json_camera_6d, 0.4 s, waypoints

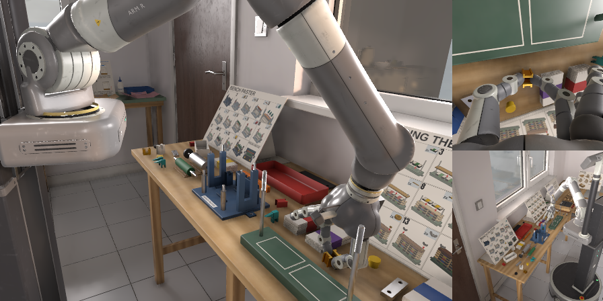R 232 223 702, -12 82 56, -34 -56 75, 11, tips 0 -19 175, 30 117 163, 0 15 176, -30 117 163. Base. Camera 463, 2 -95 -32
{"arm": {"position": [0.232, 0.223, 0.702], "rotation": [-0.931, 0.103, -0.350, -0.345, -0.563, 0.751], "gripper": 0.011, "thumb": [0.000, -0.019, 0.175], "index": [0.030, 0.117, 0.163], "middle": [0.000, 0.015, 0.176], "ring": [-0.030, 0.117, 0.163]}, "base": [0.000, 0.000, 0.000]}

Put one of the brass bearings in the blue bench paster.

{"arm": {"position": [0.232, 0.202, 0.695], "rotation": [-0.932, 0.106, -0.347, -0.344, -0.561, 0.753], "gripper": 0.000, "thumb": [0.000, -0.002, 0.168], "index": [0.030, 0.104, 0.172], "middle": [0.000, -0.008, 0.166], "ring": [-0.030, 0.104, 0.172]}, "base": [0.000, 0.000, 0.000]}
